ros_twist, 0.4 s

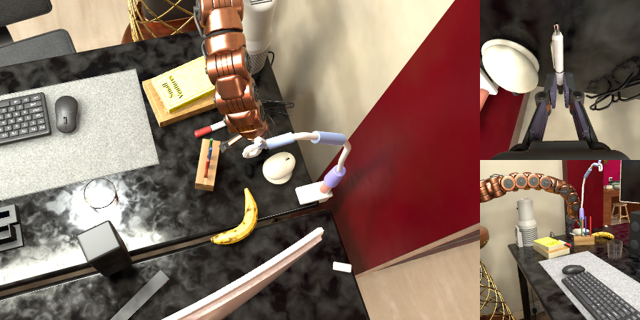R 745 54 47, -1 38 -92, -98 -20 -7, 9. Camera 1203 -280 1309, -31 18 -93, 28 96 9

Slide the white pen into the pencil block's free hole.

twist: {linear: {x: 0.003, y: -0.006, z: 0.099}, angular: {x: -0.11, y: -0.56, z: 0.39}}
gripper: {position: 0.000}
